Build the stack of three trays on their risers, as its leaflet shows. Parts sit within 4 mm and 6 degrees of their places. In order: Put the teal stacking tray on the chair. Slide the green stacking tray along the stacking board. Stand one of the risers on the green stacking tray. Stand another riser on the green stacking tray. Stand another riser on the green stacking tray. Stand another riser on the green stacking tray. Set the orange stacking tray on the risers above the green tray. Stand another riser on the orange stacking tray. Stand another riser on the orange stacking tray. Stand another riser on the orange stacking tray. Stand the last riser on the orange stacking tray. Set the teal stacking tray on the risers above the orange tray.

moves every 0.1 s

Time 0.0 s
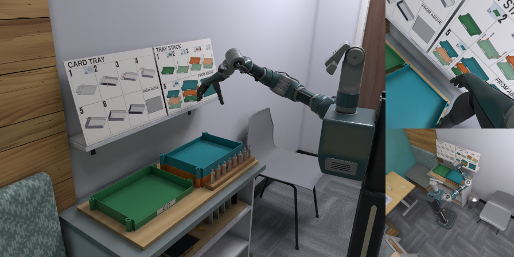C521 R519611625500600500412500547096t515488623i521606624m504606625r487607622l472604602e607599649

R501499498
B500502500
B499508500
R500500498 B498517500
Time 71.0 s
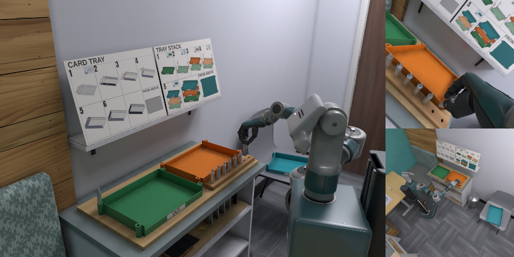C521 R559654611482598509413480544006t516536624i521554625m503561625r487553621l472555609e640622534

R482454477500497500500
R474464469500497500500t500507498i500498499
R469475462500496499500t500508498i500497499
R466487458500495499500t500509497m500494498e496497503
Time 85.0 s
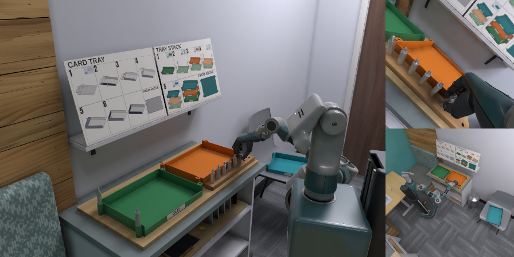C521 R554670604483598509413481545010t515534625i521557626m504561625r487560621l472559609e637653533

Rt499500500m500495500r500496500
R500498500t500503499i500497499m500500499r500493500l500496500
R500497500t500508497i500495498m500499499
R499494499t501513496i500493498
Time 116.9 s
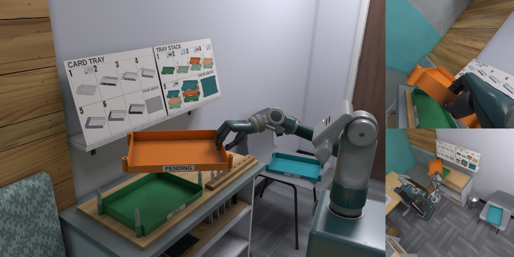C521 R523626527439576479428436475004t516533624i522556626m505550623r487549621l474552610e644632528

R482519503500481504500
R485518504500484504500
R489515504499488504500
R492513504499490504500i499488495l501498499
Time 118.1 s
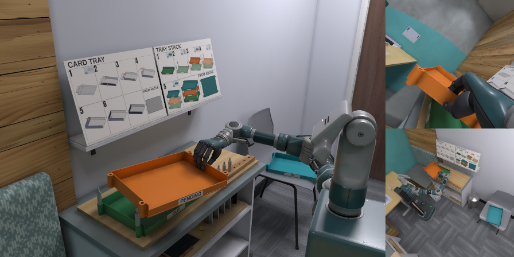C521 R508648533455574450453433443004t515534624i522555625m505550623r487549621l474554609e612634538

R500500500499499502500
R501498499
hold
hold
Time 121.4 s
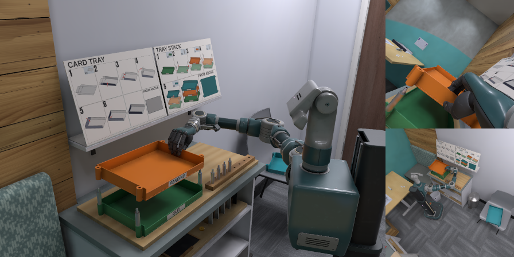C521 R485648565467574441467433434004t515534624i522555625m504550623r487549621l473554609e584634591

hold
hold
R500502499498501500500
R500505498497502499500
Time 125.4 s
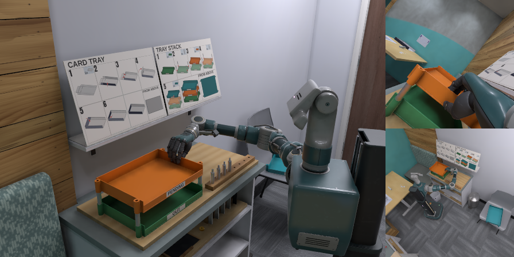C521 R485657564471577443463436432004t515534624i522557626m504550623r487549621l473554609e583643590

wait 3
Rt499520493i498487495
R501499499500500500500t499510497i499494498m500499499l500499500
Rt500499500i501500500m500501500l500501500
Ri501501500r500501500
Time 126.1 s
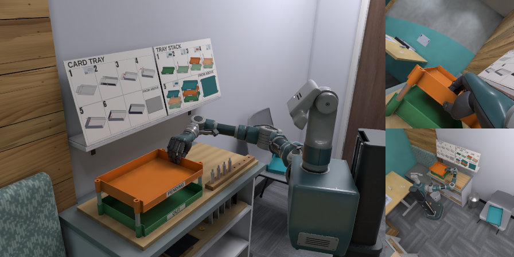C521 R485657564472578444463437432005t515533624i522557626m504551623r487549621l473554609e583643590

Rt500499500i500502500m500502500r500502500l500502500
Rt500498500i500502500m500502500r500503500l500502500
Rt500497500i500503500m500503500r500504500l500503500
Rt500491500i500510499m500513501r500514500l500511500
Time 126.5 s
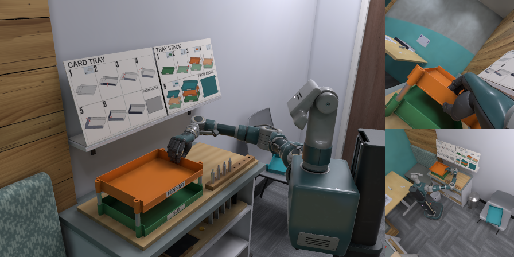C521 R485657564471577443463436432011t515531624i522560626m504553623r487552621l473557609e583643590

Rt500488500i499512499m500514501r500519501l500515500
Rt500492501i499509500m500515502r500515500l499513500
Rt500498500r500509500l499509500
Rt500501500
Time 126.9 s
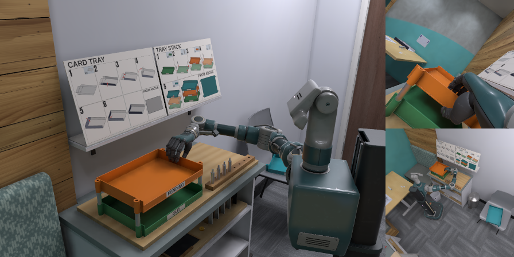C521 R485657564471577443463436433034t515521624i521572626m504570625r487571622l472573609e583643590

Rm500502500l500502500
R501492498
R500480497
R501468498
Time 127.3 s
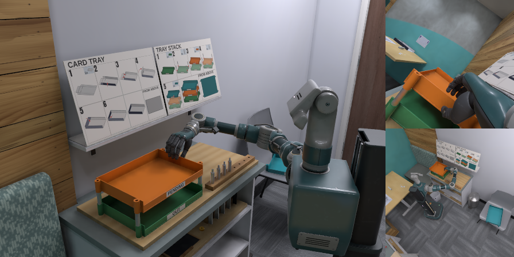C521 R484652564471577443463436432034t515522624i521572626m504571625r487572622l473574609e582642590

R503461499501501500500
R508462502502505498500
R514469505504509496500
R520476508505513494500
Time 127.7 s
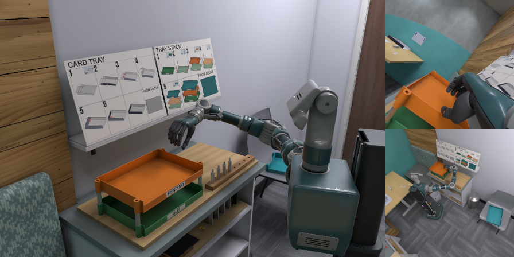C521 R487639565470579447457439433034t515522624i521572626m504571625r487572622l473574609e585637591

R523480510505516493500
R525483511506517492500
R527486512507517492500
R529490512507517492500
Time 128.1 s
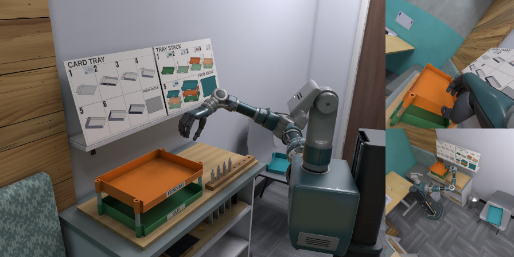C521 R499632572469588464433453443034t515522624i521572626m504571625r487572622l473574609e600631592

R533496512506517492500
R538505513506517492500
R542513514506517492500
R545521514506516493500e555487481
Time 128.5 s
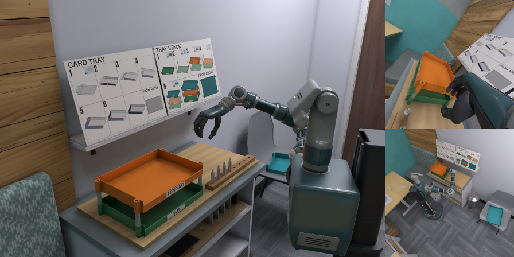C521 R515635578472594479416466458034t515522624i521572626m504571625r487572622l473574609e620626588

R546527514506514493500e554490477
R545531513506513493500e550489474
R544532512505512494500
R539532510504511495500
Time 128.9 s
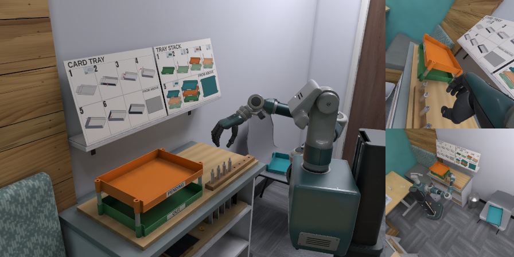C521 R534648584477597491407476473034t515522624i521572626m504571625r487572622l473574609e641621577

R531531509503509496500
R520529506502506496500
R510525503
R503516500501501499500
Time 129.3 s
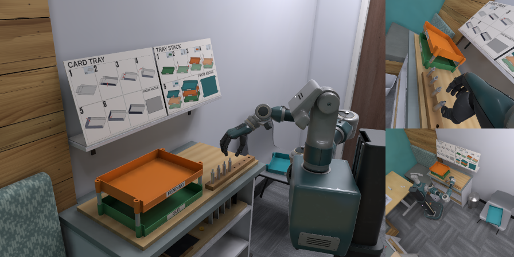C521 R541660587481598495404480479034t515522624i521572626m504571625r487572622l473574609e650619569

R500506499
R500501499
hold
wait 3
R498500499
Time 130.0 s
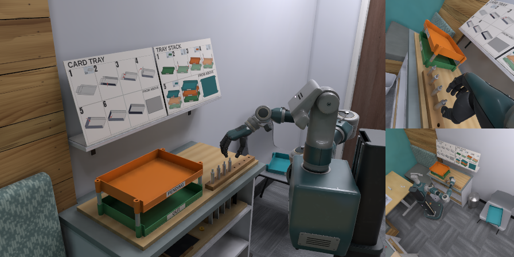C521 R541661587481598496404480479034t515522624i521572626m504571625r487572622l473574609e650619569

R498500500
hold
hold
R500500498i500499500r500499500
R500506498t500504500i500494500m500496500r500495500l500496500
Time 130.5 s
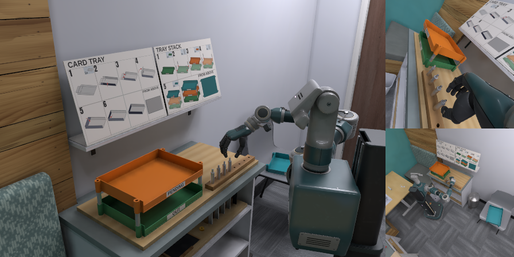C521 R541661587481598496404480479034t515522624i521571626m504571625r487572622l473574609e650619570

R499513498
R499518499t500504500i500494499m500495500r500495500l500496500
R500519499t500503500i500494499m500495500r500495500l500495500
R500515499t500503500i500495500m500495500r500495500l500495500
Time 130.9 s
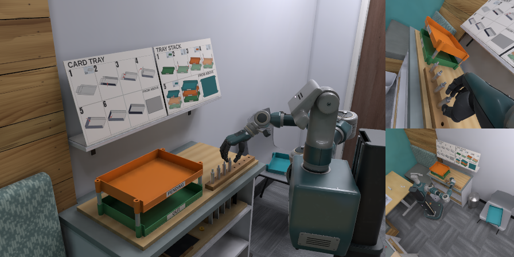C521 R541668587481598495404480479023t515527624i521564625m504566625r487565622l473569609e650619570

R500510498t500503500m500495500r500495500l500495500
R500505498t500504500i500496500m500495500r500495500l500494500
Rt500504500i500495500m500495500r500495500l500494500
Rt500504500i500495500m500495500r500496500l500494500
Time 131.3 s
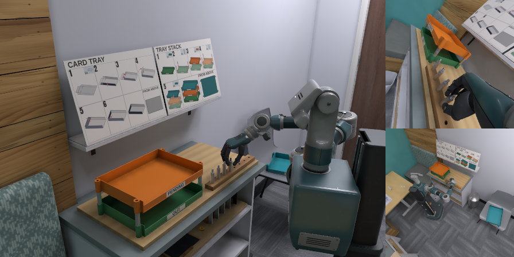C521 R541671587481598496404480479015t515530624i521560625m504561625r487560622l473563610e650619570

Rt500504500m500496500
Rt499500500i500499500m500499500r500498500
R499499499t500504499i499498499r500495500l500496500
R499497499t500508497i499496498m500499498
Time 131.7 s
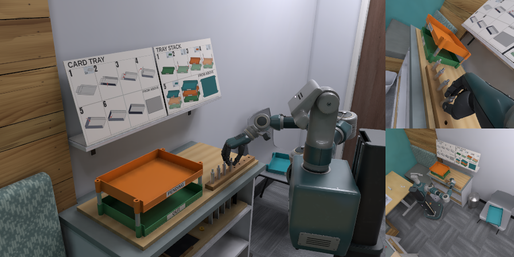C521 R541670587481598496404480479011t515531624i521557626m504558626r487555622l473558610e650619570

R499494499t501512497i499495498m500497499
R500489499t501510497i500495498m500497498
R500481499t501506499i500496499m500497499l500499500
R500471499
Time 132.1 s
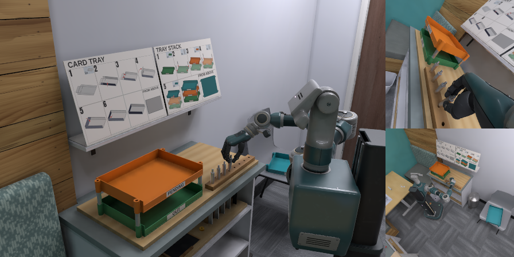C521 R541666587481598496404480479008t515534624i521556625m504558625r487552622l473555610e650619570

R500460499
R498451498t500506498
R491449494500501500500
R482454488500503500500
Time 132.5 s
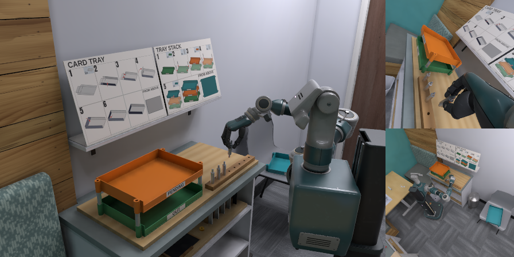C521 R540647586481598496404480480008t515534624i521556625m504558625r487552622l473554610e648618571

R470467481500506499500t500507498i500496499
R460478475500508499500t500508498i500495499m500496499
R453486471500509500500t500509497i500495498
R452489470500509500500
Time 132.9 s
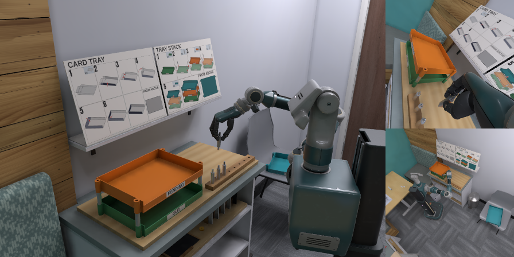C521 R525637577482598498402482490007t515534624i521555625m503558625r487552622l473554610e635615579

R455490471499509500500t501510497i499494498m501494498r500498500l500498500
R459491474499508500500
R460491476500509501500e421550522
R457491474500509501500e409546511
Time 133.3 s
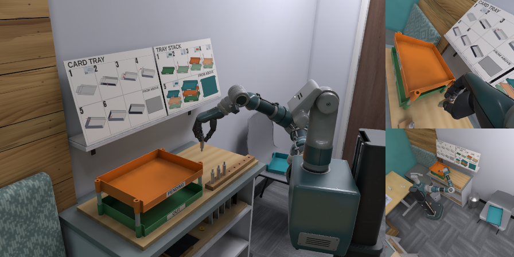C521 R507633567482598500402482502007t515534624i521555625m504557626r487550622l473552610e607630591

R454489471500509500500e409529500
R452488469500509500500e418512492
R453488468501510500500e425500485
R453489468501510500500e433495481
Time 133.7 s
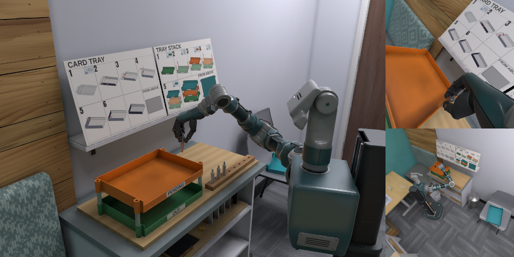C521 R489630557482598501403482514007t515534624i521555625m504557626r487550622l473552610e571638589

R453489469500510500500
R453490470500509500500
R453490470500509500500
R453489470501510500500
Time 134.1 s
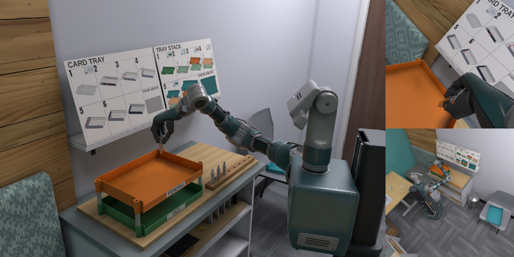C521 R467625544484599504406483529007t515534624i521555625m504557626r487550622l473552610e546633577

R453489470501510500500
R453489470500510500500
R453489470500509500500
R453489471500509501500
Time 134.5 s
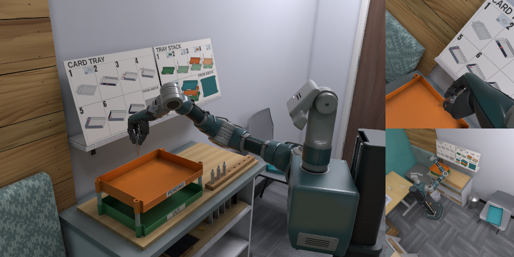C521 R446620532486599507411484542007t515534624i521555625m504557626r487550622l473552610e528625561

R453490471500509501500
R452491471500510501500
R453496471501510500500
R455506471501509500500
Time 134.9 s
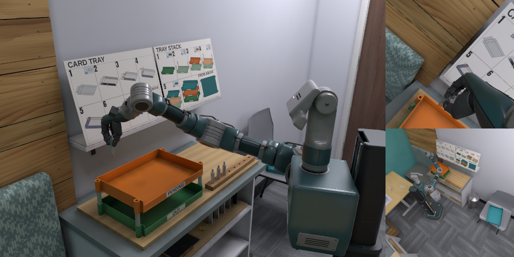C521 R429617522487599508417484553007t515534624i521555625m504557626r487550622l473552610e516616538

R462518476500507501500
R474530485500505501500
R486533493500503501500
R494529497
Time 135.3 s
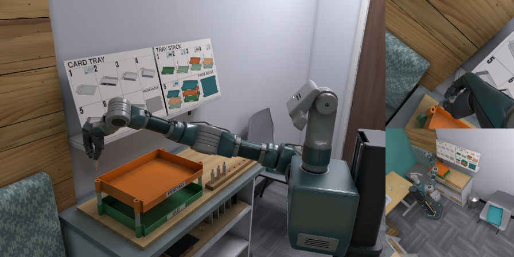C521 R414627513488599510422484561007t515534624i521555625m504557626r487550622l473552610e511616523

R499519499e498509504
R501509500
R501501499
hold
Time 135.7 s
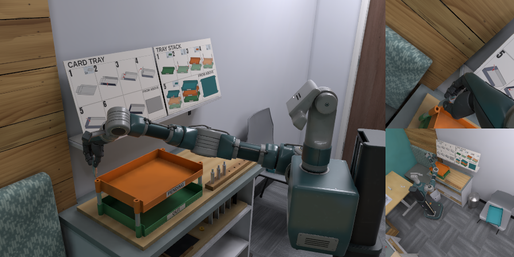C521 R414632513488599510423484561007t515534624i521555625m504557626r487550622l473552610e511619525

hold
hold
Rt500510497m500494496
R503499499
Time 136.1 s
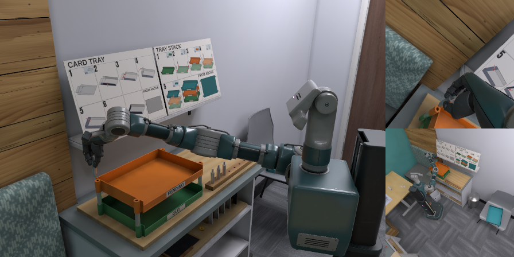C521 R414632513488599510422484561007t515534624i521555625m504557625r487550622l473552610e511618525

hold
hold
hold
R502503500498500500500
R502506501497500499500
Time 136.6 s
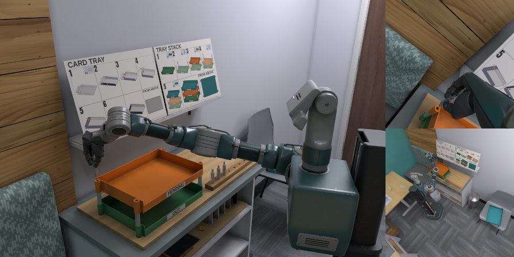C521 R414633513488599509422485561007t515534624i521554625m503557625r487550622l473552610e511619526

R502507503497500499500
R502507502497500499500
R502508501
R501508500
